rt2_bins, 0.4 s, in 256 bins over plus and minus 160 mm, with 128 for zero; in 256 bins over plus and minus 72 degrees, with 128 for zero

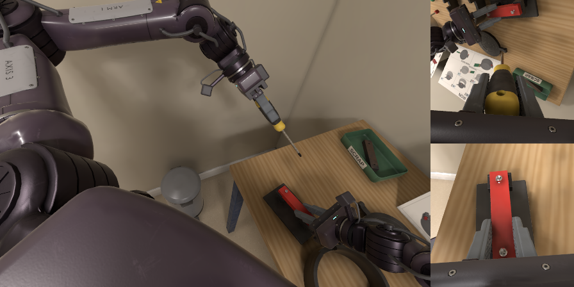R 415 -47 924, 23 65 -73, 94 -34 0, 25. L 477 147 1149, 6 -73 -68, 65 55 -53, 33. Base. Camera 114 44 1507, 47 35 -81, 60 -80 0

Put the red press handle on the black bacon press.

0 128 128 128 128 128 128 158 128 128 128 128 128 128 254 128 128 128
